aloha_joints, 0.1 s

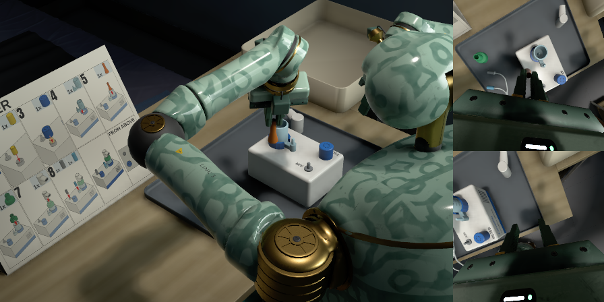R joints 104 57 -77 120 -136 108 19, 532 -239 149, 34 5 -94, 14 -99 0, 40. L joints 113 17 -81 99 -135 109 24, 548 -2 189, 33 -13 -94, -39 -92 -1, 10. Torso joints 193. Base. Camera -492 668 1053, 70 -38 -61, -49 -87 -2
[1.964, 0.292, -1.419, 1.729, -2.349, 1.898, 0.427, 0.09, 1.807, 0.999, -1.341, 2.099, -2.373, 1.882, 0.335, 0.37, 0.193, 0.000, 0.000, 0.000]

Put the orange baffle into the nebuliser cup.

[1.989, 0.210, -1.419, 1.633, -2.344, 1.896, 0.420, 0.00, 1.807, 0.997, -1.341, 2.098, -2.373, 1.882, 0.335, 0.37, 0.193, 0.000, 0.000, 0.000]
